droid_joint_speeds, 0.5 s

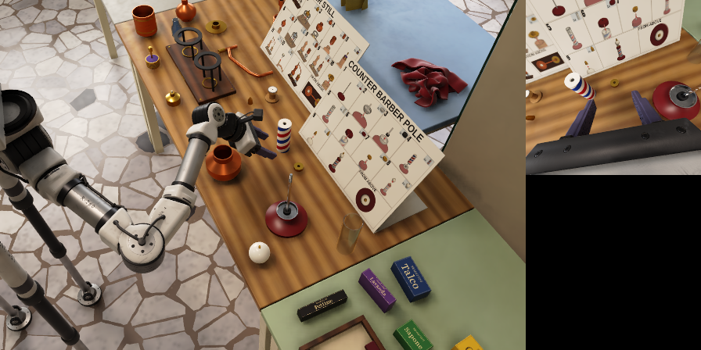R joints 63 75 -87 119 -140 76 60, 819 -30 146, 70 -4 -72, -6 -100 0, 64. Torso joints 625. Base. Camera 480 -841 1180, 22 56 -80, 94 -35 2

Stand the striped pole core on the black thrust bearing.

[-0.45, 0.01, 0.04, -0.32, -0.07, -0.05, 0.02, 0.42, 0.000, 0.000, 0.000, 0.000]
